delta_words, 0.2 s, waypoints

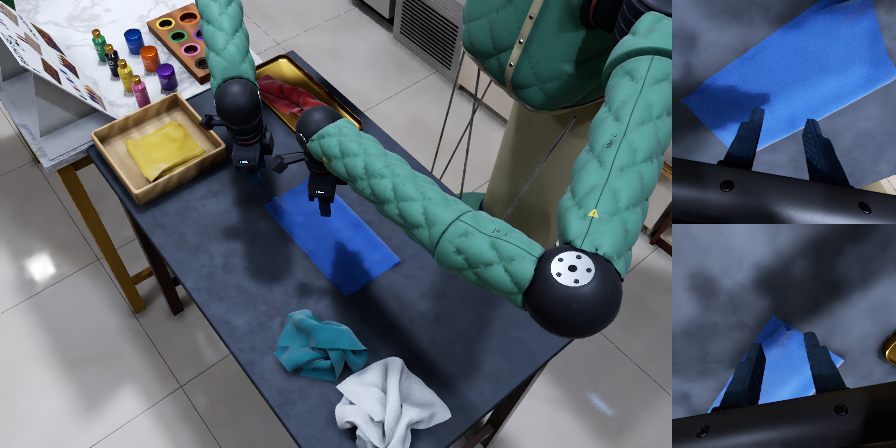R -162 999 854, 7 100 6, 9 -6 99, 38. L -16 985 765, 4 100 3, 12 -4 99, 38. Base. Camera 1104, 0 81 58, 100 0 0

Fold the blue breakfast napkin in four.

R right 0 ccw 1 L away 3 tipaway 0 B500500500
